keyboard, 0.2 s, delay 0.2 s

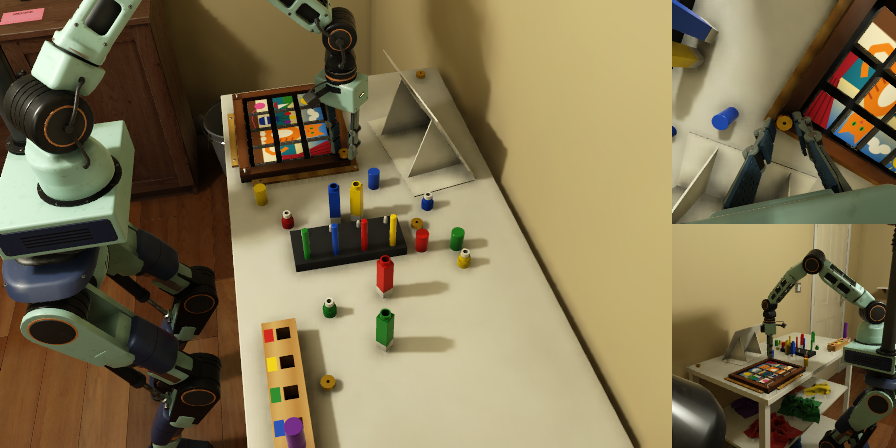R -18 875 1053, 0 100 0, -85 0 53, 31. Base. Camera 1730, -3 73 68, 100 4 0

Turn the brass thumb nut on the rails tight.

> q25
